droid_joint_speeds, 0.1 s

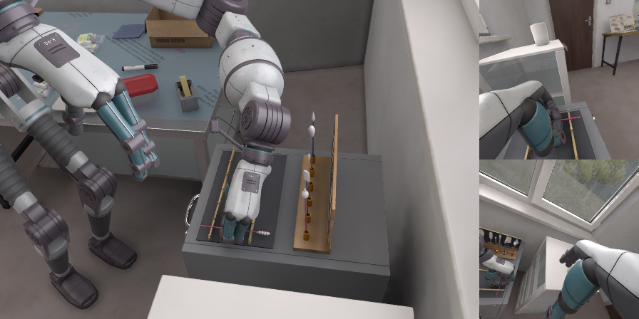R joints 112 49 -63 123 61 -97 65, 679 -143 1111, 0 0 -100, 100 0 0, 119, tips 21 -14 152, 30 130 154, 6 130 155. L joints 82 38 -68 90 90 -50 -12, 721 20 744, -26 -26 -93, -59 81 -6, 0, tips 24 -47 133, 28 -66 135, 8 -54 91. Torso joints 407. Camera 1100 -391 1492, -44 57 -69, 82 56 -7

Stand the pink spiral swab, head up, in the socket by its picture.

[0.00, 0.00, 0.00, 0.00, 0.00, 0.00, 0.00, 0.00, 0.000, 0.000, 0.000, 0.000, 0.000, 0.000, 0.000, 0.000, 0.000, 0.02, 0.01, 0.01, 0.03, 0.00, -0.03, 0.04, 1.00, 0.000, 0.000, 0.000, 0.000, 0.000, 0.000, 0.000, -0.008, -0.020, 0.000]
